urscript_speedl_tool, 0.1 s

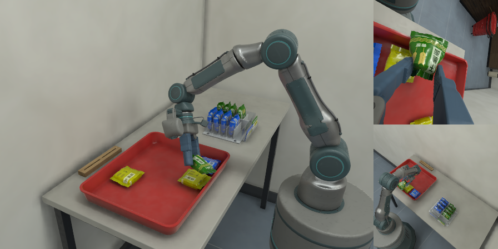R 22 647 950, 13 80 -59, -49 -47 -74, 46. Base. Camera 770, 1 46 89, 100 -2 0

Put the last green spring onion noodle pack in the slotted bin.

speedl(in_tool([0.090, -0.197, -0.170, -0.55, -0.58, -0.24]), a=5)
rq_move(126)
set_base([0.000, 0.000, 0.00])
